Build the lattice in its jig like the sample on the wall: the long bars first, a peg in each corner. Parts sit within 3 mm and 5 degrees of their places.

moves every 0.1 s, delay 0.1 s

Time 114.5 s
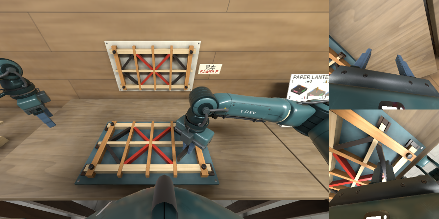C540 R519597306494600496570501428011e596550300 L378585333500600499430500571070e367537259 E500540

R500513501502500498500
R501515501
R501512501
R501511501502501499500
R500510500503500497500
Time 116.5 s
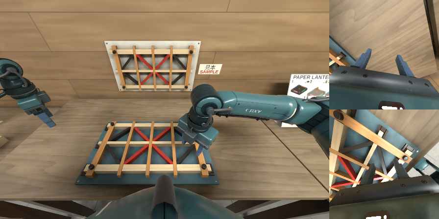C540 R525590306499600502569502428061e599546299 L378585333500600499430500571070e367537259 E500540

R519477501
R514484501499500500500
R508492500
hold
hold
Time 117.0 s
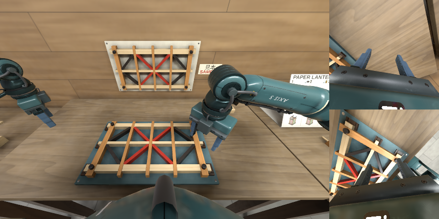C540 R531583306499600500569501428070e604542295 L378585333500600499430500571070e367537259 E500540

hold
hold
hold
hold
hold
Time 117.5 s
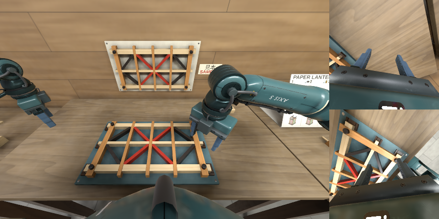C540 R531583306499600500569501428070e604542295 L378585333500600499430500571070e367537259 E500540

hold
hold
hold
hold
hold
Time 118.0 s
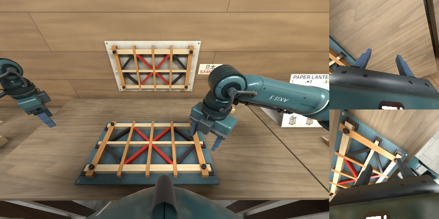C540 R531583306499600500569501428070e604542295 L378585333500600499430500571070e367537259 E500540

done
